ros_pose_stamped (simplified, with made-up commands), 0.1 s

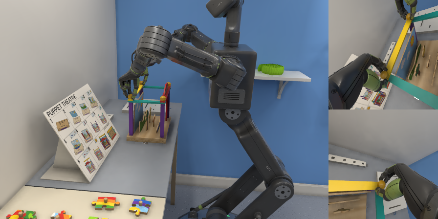R 459 -255 1024, 1 1 -100, 88 -47 0, 22, tips 21 28 124, 24 64 126, 5 65 125, -11 43 56, -22 42 51. L 456 16 1023, 0 -1 -100, -77 63 -1, 22, tips 10 -29 124, 24 -64 125, 6 -68 125, -10 -43 56, -22 -42 51. Base. Camera 166 1316 1413, 10 -94 -32, -99 -11 2
right_pose: {position: {x: 0.4595, y: -0.2545, z: 1.0236}, orientation: {x: -0.857, y: -0.515, z: -0.005, w: 0.001}}
right_gripper: {position: 0.0216}
right_thumb: {thumb_x: 0.0210, thumb_y: 0.0280, thumb_z: 0.1239}
right_index: {index_x: 0.0243, index_y: 0.0642, index_z: 0.1257}
right_middle: {middle_x: 0.0052, middle_y: 0.0650, middle_z: 0.1246}
right_ring: {ring_x: -0.0105, ring_y: 0.0428, ring_z: 0.0557}
right_little: {little_x: -0.0218, little_y: 0.0417, little_z: 0.0506}
left_pose: {position: {x: 0.4563, y: 0.0157, z: 1.0235}, orientation: {x: 0.429, y: -0.903, z: 0.003, w: 0.001}}
left_gripper: {position: 0.0221}
left_thumb: {thumb_x: 0.0101, thumb_y: -0.0288, thumb_z: 0.1236}
left_index: {index_x: 0.0244, index_y: -0.0637, index_z: 0.1245}
left_middle: {middle_x: 0.0065, middle_y: -0.0682, middle_z: 0.1251}
left_ring: {ring_x: -0.0099, ring_y: -0.0430, ring_z: 0.0556}
left_little: {little_x: -0.0222, little_y: -0.0418, little_z: 0.0506}
base: {forward: 0.0000, left: 0.0000, turn_left: 0.000}

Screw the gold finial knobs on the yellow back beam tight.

right_pose: {position: {x: 0.4599, y: -0.2534, z: 1.0238}, orientation: {x: -0.856, y: -0.518, z: -0.006, w: 0.001}}
right_gripper: {position: 0.0425}
right_thumb: {thumb_x: 0.0169, thumb_y: 0.0179, thumb_z: 0.1239}
right_index: {index_x: 0.0237, index_y: 0.0763, index_z: 0.1248}
right_middle: {middle_x: 0.0062, middle_y: 0.0769, middle_z: 0.1245}
right_ring: {ring_x: -0.0105, ring_y: 0.0413, ring_z: 0.0597}
right_little: {little_x: -0.0218, little_y: 0.0402, little_z: 0.0541}
left_pose: {position: {x: 0.4569, y: 0.0171, z: 1.0222}, orientation: {x: 0.430, y: -0.903, z: 0.003, w: 0.001}}
left_gripper: {position: 0.0422}
left_thumb: {thumb_x: 0.0130, thumb_y: -0.0178, thumb_z: 0.1241}
left_index: {index_x: 0.0244, index_y: -0.0758, index_z: 0.1250}
left_middle: {middle_x: 0.0065, middle_y: -0.0764, middle_z: 0.1251}
left_ring: {ring_x: -0.0099, ring_y: -0.0410, ring_z: 0.0596}
left_little: {little_x: -0.0216, little_y: -0.0403, little_z: 0.0542}
base: {forward: -0.0001, left: 0.0002, turn_left: 0.000}
